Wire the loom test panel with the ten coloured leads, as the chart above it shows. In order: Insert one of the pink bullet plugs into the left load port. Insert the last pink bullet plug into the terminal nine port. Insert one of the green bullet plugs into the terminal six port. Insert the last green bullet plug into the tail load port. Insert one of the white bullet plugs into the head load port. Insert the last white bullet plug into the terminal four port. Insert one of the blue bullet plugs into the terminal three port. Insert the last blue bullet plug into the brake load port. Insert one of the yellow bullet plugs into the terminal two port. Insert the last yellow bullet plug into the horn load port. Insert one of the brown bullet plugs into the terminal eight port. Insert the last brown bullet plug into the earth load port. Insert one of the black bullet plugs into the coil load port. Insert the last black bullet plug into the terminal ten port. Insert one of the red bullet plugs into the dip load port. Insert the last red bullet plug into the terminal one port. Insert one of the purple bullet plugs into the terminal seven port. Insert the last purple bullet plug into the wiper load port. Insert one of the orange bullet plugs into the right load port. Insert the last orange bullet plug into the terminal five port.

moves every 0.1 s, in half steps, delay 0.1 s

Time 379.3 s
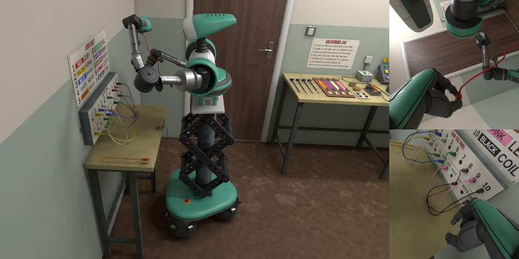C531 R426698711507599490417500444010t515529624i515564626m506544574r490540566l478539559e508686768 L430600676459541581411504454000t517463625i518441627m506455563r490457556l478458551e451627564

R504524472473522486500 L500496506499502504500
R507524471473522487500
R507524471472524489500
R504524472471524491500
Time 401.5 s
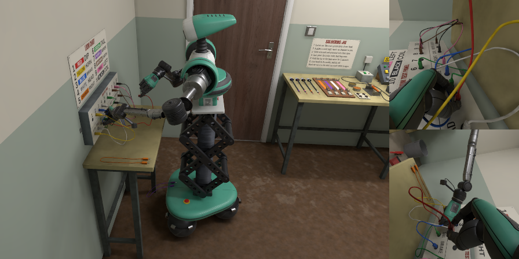C531 R432683637432573487498480402000t516536623i516556625m506545562r490543556l478542551e476695737 L386711605424565505494500400000t514463624i516443626m506455563r490457556l478458550e485652535

hold
L496500500
L493500502499500502500t504470486i505531484
L493500502500500511500
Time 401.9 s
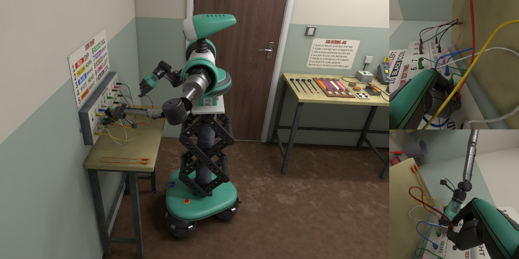C531 R432683637432573487498480402000t516536623i516556625m506545562r490543556l478542551e476695737 L386711605424565505494500400000t514463624i517443626m506455563r490457556l478458550e485652535

L495500502500498522500
L496502500503498527500i505531484
L496502500502500529500
L492500503502500529500
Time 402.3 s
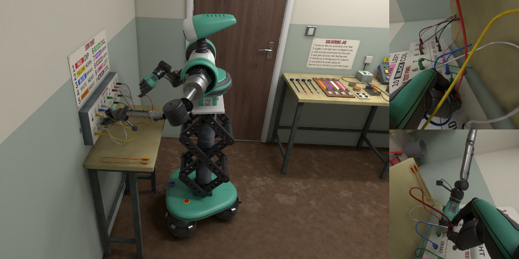C531 R432683637432573487498480402000t516536623i516556625m506545562r490543556l478542551e476695737 L385711605417555505494500400000t515463624i517443626m506455563r490457556l478458551e487654534

Rt504525490 L486500503500498528500
L481498499499498519500
L477496498
L473496498
